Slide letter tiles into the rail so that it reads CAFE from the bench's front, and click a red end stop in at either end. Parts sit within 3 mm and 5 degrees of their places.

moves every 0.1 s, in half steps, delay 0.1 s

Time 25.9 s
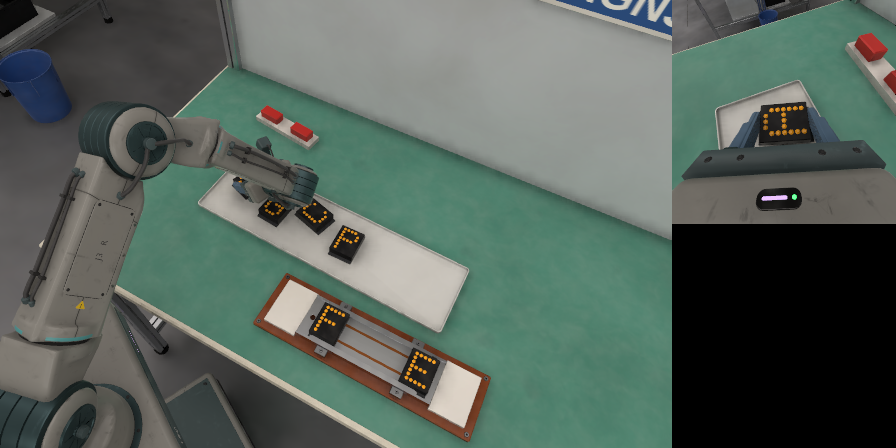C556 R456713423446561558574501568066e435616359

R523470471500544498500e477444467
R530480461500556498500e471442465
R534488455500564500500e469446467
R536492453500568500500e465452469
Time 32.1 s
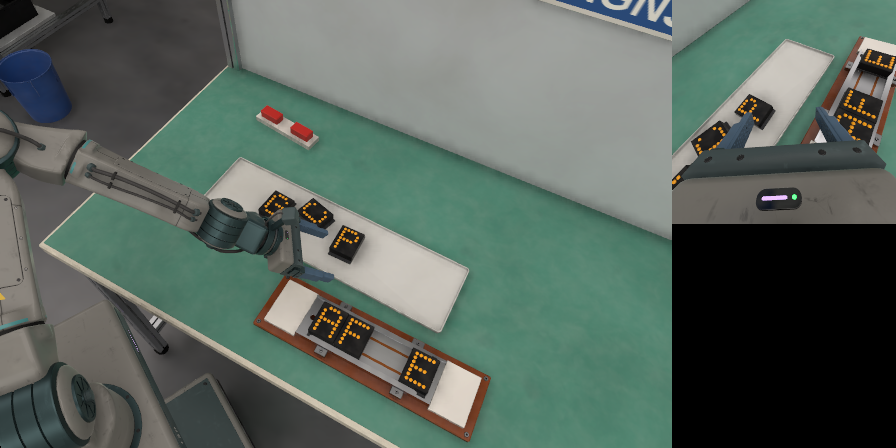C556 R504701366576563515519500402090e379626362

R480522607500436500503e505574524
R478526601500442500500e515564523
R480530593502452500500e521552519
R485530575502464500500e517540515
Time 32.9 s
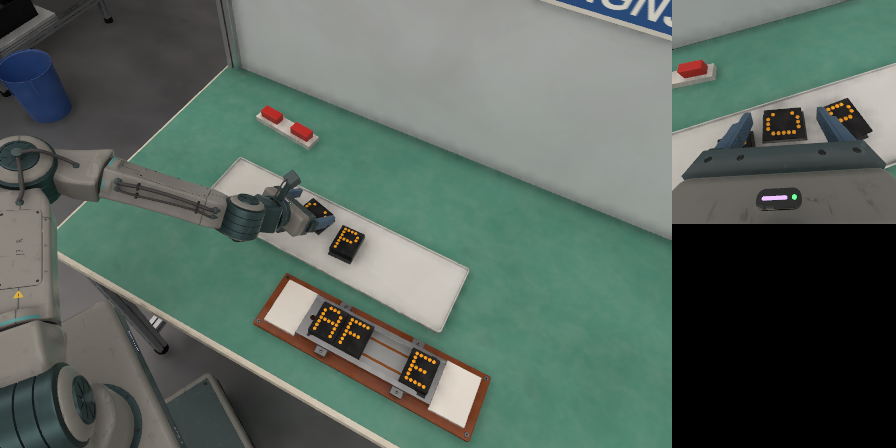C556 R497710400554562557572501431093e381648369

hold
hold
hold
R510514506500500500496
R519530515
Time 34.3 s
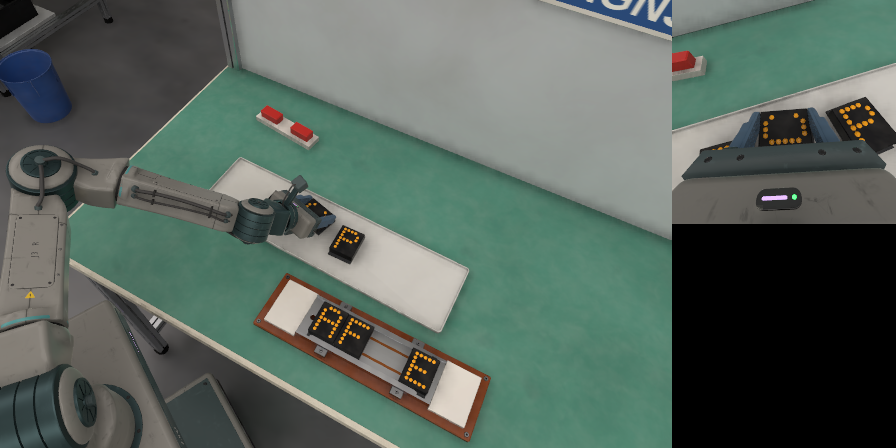C556 R500718404554562557572501431066e384655371

R500480498500502500500
R498468490500506500500
R499458478502514500500e482464491
R498456454500528500500e469452483
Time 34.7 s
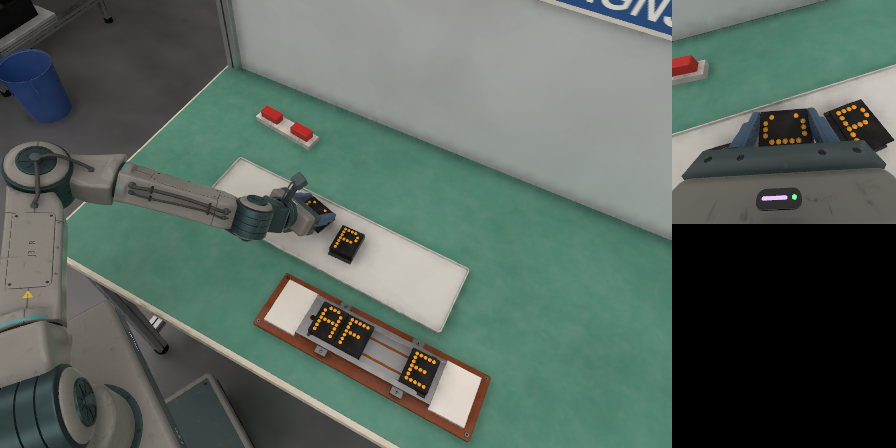C556 R500715404555562556571501430066e383652370

R495464434500542500500e459446476
R491474414500554500500e457432468
R492480402500562500500e467420467
R490488394498566500500
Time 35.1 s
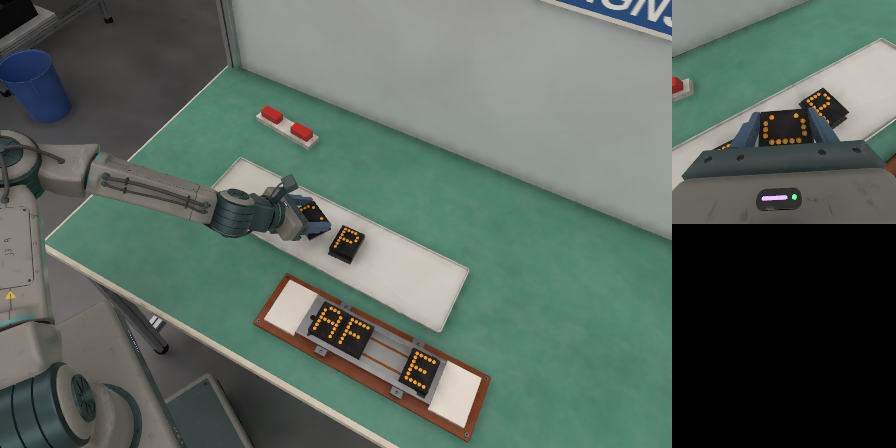C556 R499708391568562540550501413066e376641366

R488492391498568500500
R486498389500568500500
R484500389500568500500
R482504391498566500500
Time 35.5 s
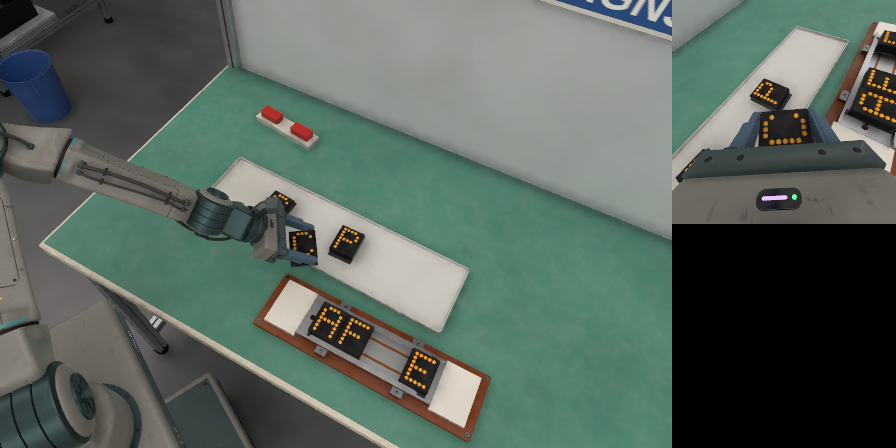C556 R496706369578562505506501400066e377620359

R480508397498562502500
R482512409500552502500
R485514423500540502500
R490514448500526500500
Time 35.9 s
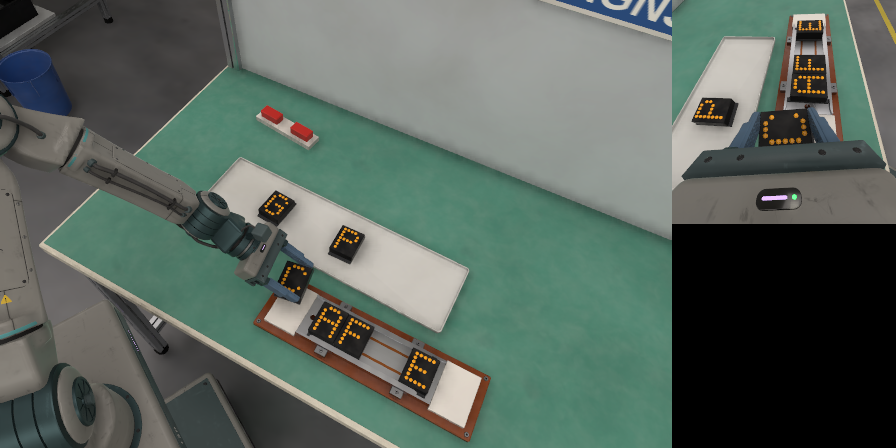C556 R492707349573563473465500406066e389607354

R493512470500514500500
R496506488
hold
hold
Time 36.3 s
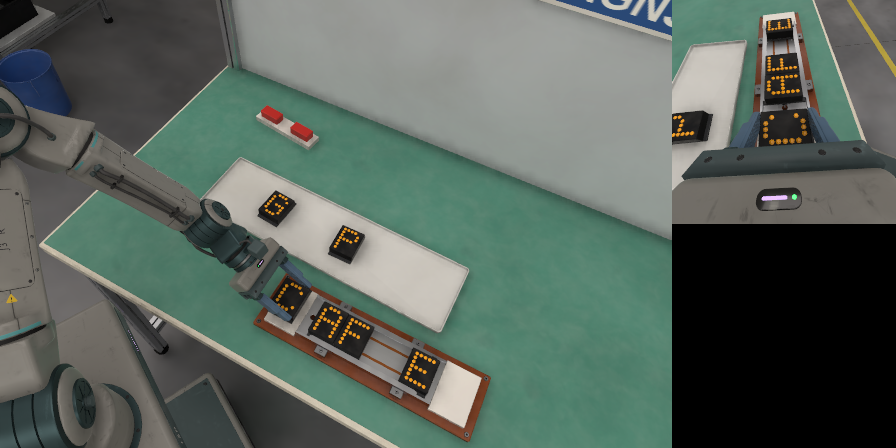C556 R490710341569563464453500412066e392607355

hold
R504506498
R508512496
R514518493500498500500
R518520491
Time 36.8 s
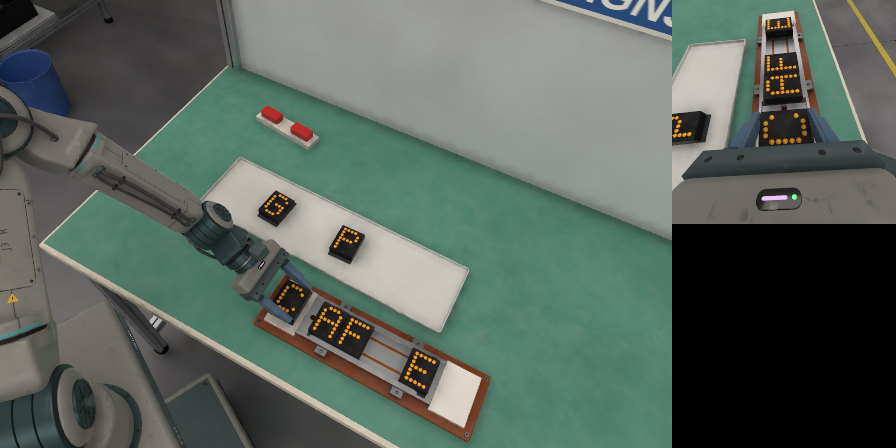C556 R491711341569563464453500412066e392608356

R525518487
R527512487
R529506485
R531502485
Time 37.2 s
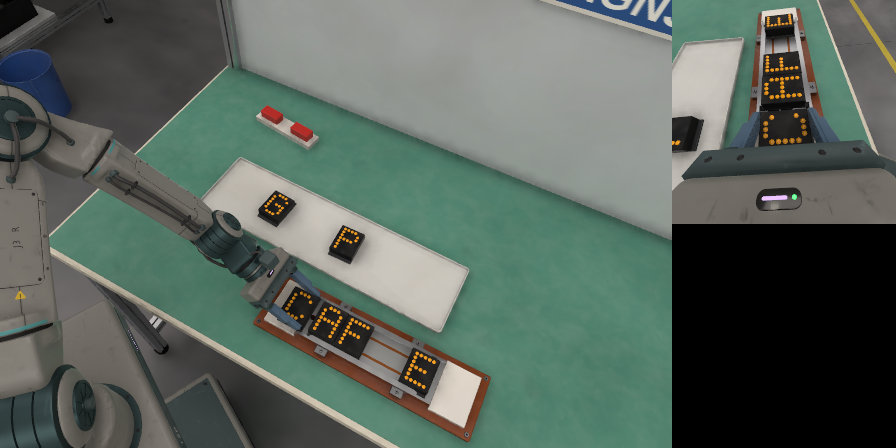C556 R495714339569562464454500411066e395613360

R537502483500500500500
R541502480
R547500476
R551500474
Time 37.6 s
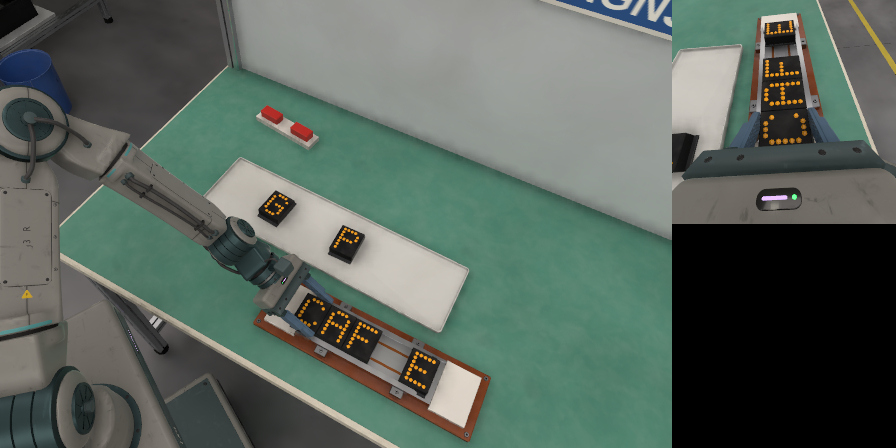C556 R502714335569563464454500411066e400615362

R543500478
R527498487500498500510
R512498494500500500505
hold
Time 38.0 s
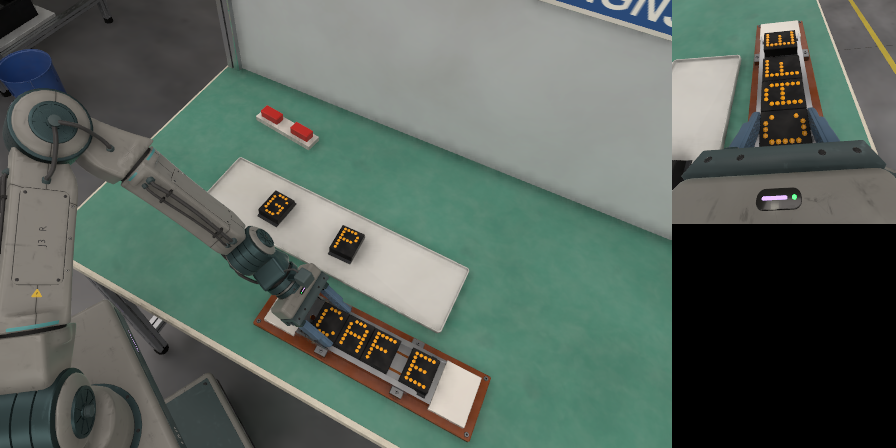C556 R510714331569563464454500411075e406618364

R500500500500500500500
hold
hold
R500490500
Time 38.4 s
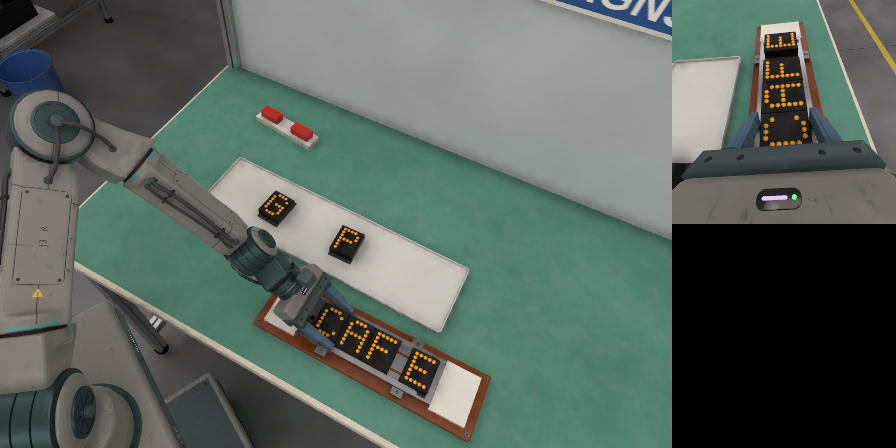C556 R511714331569563464454500411071e406618364

R500478502
R498464510500496500500
R495456526500492500503
R490456556500482500500
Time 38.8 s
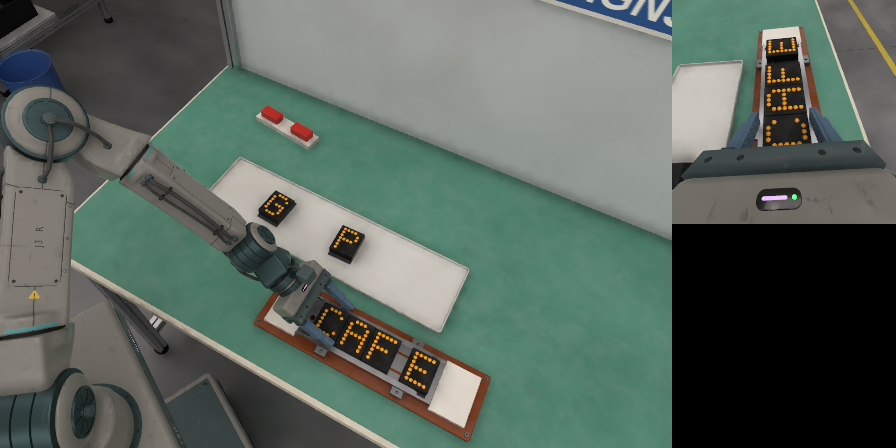C556 R511710331570563465455500411071e406614362

R487462586500474502500
R482474613500464502500
R477484629502460502500
R475488637502456502500
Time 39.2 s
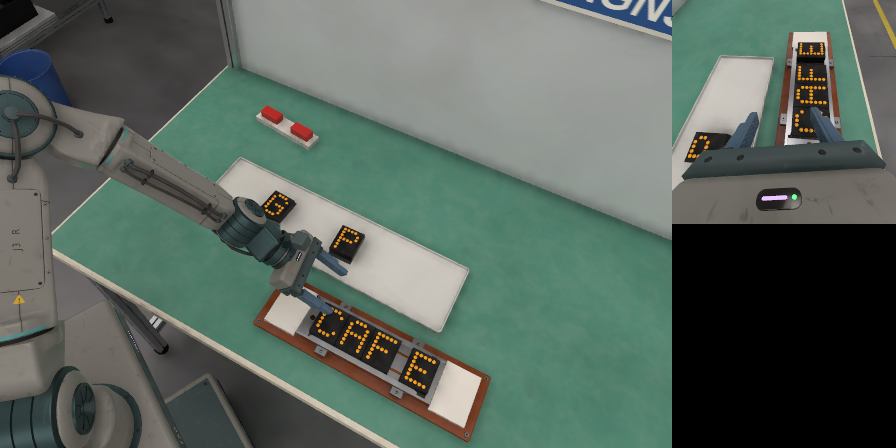C556 R508702347574563477471500404074e400605356

R475488639502456502504
R475488637500456502500
R473490637500456502500
R473494637500454502500
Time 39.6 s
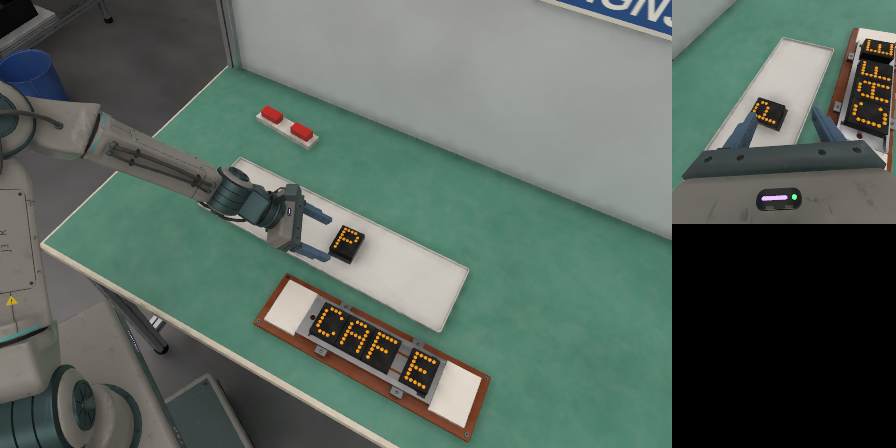C556 R503700376576565501502500400078e395604354

R471498637500454502500
R471504637500456502500
R471508637502456502500
R471512635500456502500
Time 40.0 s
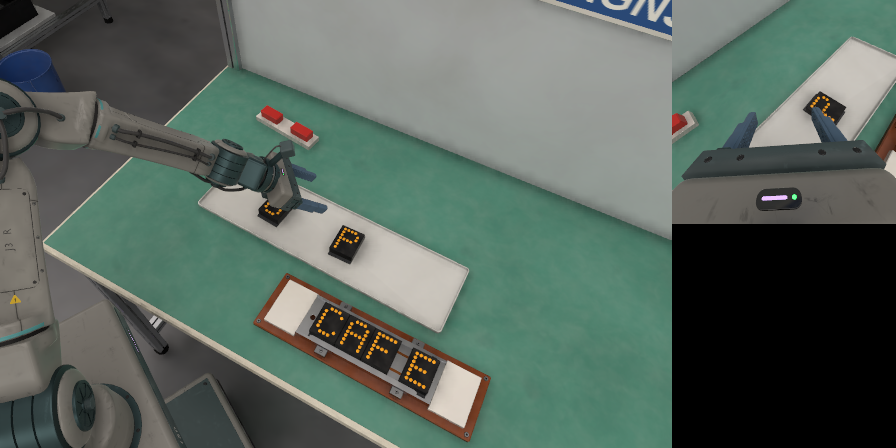C556 R498699404571566525533500406078e396606355

R469514635500456502500
R471514635500456502500
R469516635500456504500
R469520629498458504500
